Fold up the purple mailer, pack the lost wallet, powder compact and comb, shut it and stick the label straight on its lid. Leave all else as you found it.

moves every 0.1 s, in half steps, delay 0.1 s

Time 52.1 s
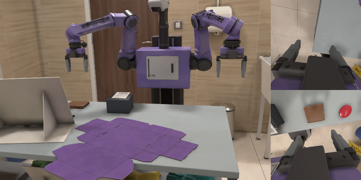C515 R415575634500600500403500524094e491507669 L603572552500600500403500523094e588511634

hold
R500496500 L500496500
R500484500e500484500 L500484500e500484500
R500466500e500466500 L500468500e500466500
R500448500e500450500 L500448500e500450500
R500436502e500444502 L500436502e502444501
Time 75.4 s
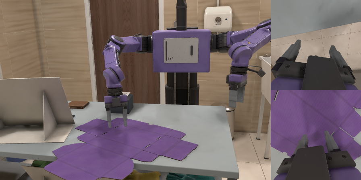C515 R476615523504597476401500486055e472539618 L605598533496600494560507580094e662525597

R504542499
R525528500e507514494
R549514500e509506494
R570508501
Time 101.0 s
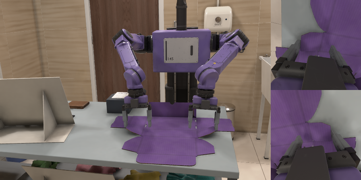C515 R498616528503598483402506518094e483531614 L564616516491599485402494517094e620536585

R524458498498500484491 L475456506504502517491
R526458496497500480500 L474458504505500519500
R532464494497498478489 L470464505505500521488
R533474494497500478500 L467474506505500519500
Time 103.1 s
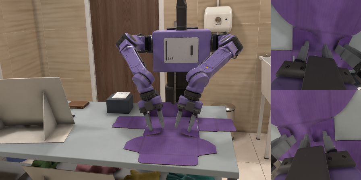C515 R518619524523595479405527517044e487537612 L544619520471595489405473517044e613542586

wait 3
R498504500e491504504 L500506500
R490482502 L508484498
R480456503 L517458496
R466436504 L533438494
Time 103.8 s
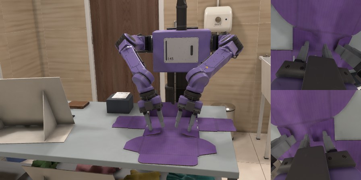C515 R518618525523595480405527517044e486537612 L545618520471595489405473517044e614542586

R457428509 L546428493
R453424512 L550424494e551458499
R455422509500498500500 L544422495e546460501
R468436504499486504500 L530432511503500495500e536462505
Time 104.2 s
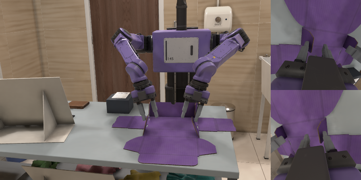C515 R511606526523595479405527517044e481530615 L552606519470595489405472517044e621534586

R482456502498472509516 L514450532504500491525e520458507
R492472500497460513500 L495470547503500489500
R496478499496456516517 L480484552503502489540
R496480499496456516500 L470494553505502488525
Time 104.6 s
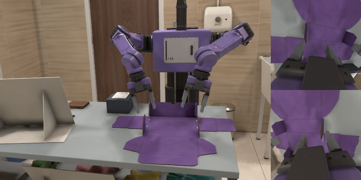C515 R507598526522596481403523502074e479527617 L554598523475596490404476517084e626527587

R496480499496456516500 L464500552505502486500
R494480500496456516500 L463502551505500486500
R496480499496456516500 L461506551505500486500
R493480498496456516500 L463508551503500487500
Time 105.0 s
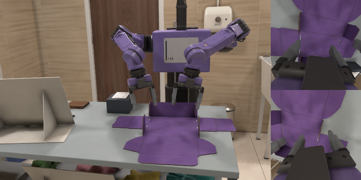C515 R507595526518597484404514476076e481526616 L548598532482598493403483517094e621523588

R493482498496458516500 L465514550503502487500
R491490496494458516500 L469522547503502489500
R489500497494458516500e501510496 L470530547505502488500
R489510497496456516500 L477540541505500488500
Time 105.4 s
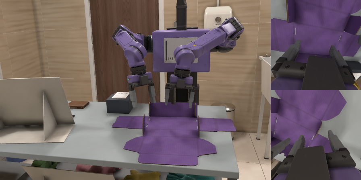C515 R505592525513598485412504452076e482526615 L542600540489599495402490517094e615522590

R491518498496456516500 L486548534505500486500
R493520498496456516500 L494556526503500487500
R498520499496456516500 L499558521503500487500e475532498
R498520499496456516500 L502560518503502489500
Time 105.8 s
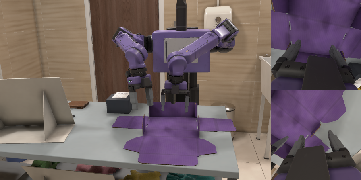C515 R504595525508599485427495431076e483528615 L540608546496600498402497517094e608524590

R498520499496456516500 L504556516503502489500
R498522499494458516500 L502540510
R496520499494458516500 L500520506501500496500
R494520501494458516500 L500506502
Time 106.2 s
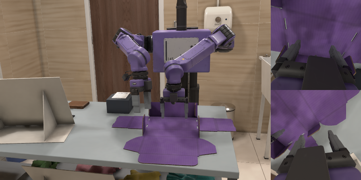C515 R503599524503599483448487416076e483530614 L540617548502600499402502518094e605530590

R496520501496456516500
R496520499496456516500
R498520499496458516500
R498514499497472511500
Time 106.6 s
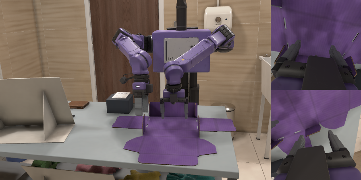C515 R503602524498598481472481406076e482530614 L540617548502600500402503518094e604530590

hold
R500502500500496502500
hold
hold
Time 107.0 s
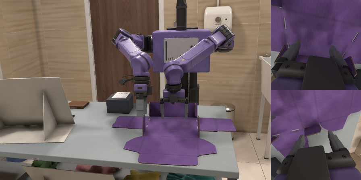C515 R502603524497598479482479404076e482531614 L540617548502600500402502518094e604530590

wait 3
R500498502
L500500502
R500498502
hold
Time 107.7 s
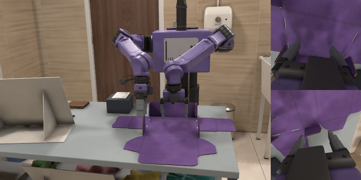C515 R502603524497598480482479404076e482531614 L540617548502600500402502518094e604530590

hold
hold
R507538494e505528495 L505516495
R512574489 L510532489
R512594491 L509542487
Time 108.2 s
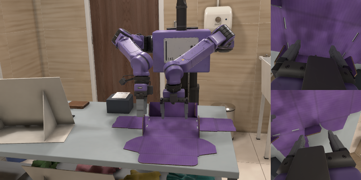C515 R503604524497598480482479404076e482531614 L540617548502600500402502518094e604530590

R507578494498500500500 L506538490
R503548505 L501524498
R500492502500500500500 L500500502
hold
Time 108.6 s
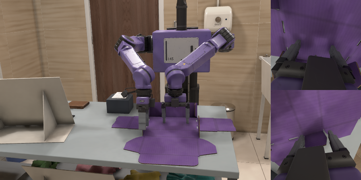C515 R504618523496598480482479404076e485539612 L541622547502600500402502518094e604533589

hold
hold
L500500498
R500500502
